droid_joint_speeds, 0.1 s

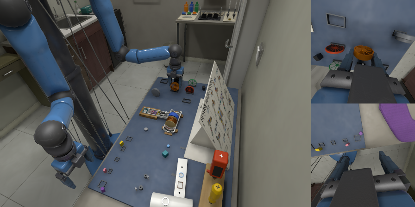R joints 45 -7 122 0 -115 -45, 290 -423 982, 0 0 -100, 0 -100 0, 94. L joints 7 3 98 0 -101 -98, 452 265 912, 0 0 -100, -100 1 0, 54. Torso joints 806. Base. Camera 691 -586 1566, -31 67 -68, 93 35 -8

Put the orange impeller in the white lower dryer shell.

[-0.01, -0.01, 0.02, 0.00, 0.00, 0.01, 0.00, -0.62, 0.16, -0.12, 0.00, -0.03, 0.62, 0.47, 0.000, 0.000, 0.000, 0.00]
